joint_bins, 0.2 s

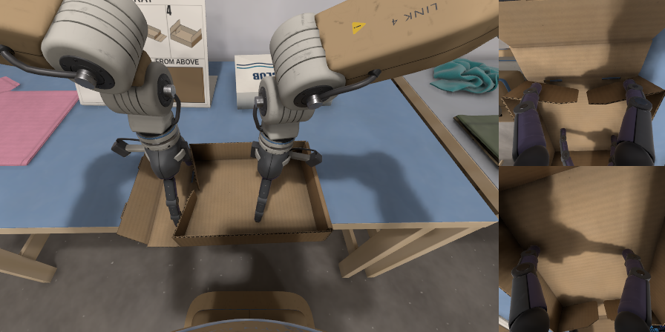R joints 122 -5 -122 95 -49 24 25, 375 -34 816, 1 7 -100, -97 22 0, 126, tips 0 -75 146, 0 74 147. L joints 123 14 -114 112 -65 20 8, 356 141 843, 0 0 -100, 100 3 0, 126, tips 0 75 146, 0 -74 147. Torso joints 373. Base. Head 0 52. Camera 110 1 1234, 61 0 -79, 0 -100 0

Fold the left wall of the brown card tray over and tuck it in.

128 128 128 128 128 128 128 238 128 128 128 128 128 128 127 121 130 123 128 129 130 255 128 128 128 128 128 128 128 128 128 128 128 128
